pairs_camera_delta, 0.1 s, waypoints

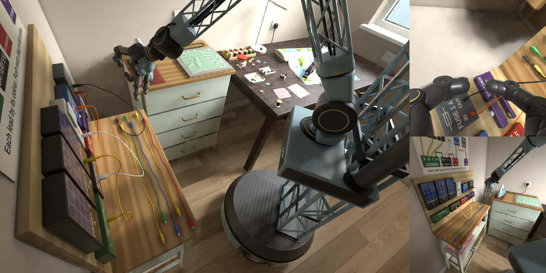R -349 -281 848, -81 15 56, 45 78 44, 22, tips 0 -24 157, 30 125 157, 0 21 160, -30 123 158. Base. Camera 1519, 10 -66 -75

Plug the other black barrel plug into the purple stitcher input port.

position x=+25 y=+20 z=+45 rotation rx=+14.2 ry=+2.5 rz=-9.0 grip=+1 thumb thumb_x=+0 thumb_y=+0 thumb_z=+0 index index_x=+0 index_y=+0 index_z=+0 middle middle_x=+0 middle_y=-1 middle_z=+0 ring ring_x=+0 ring_y=+2 ring_z=-2 | base forward=+0 left=+0 turn_left=+0.0
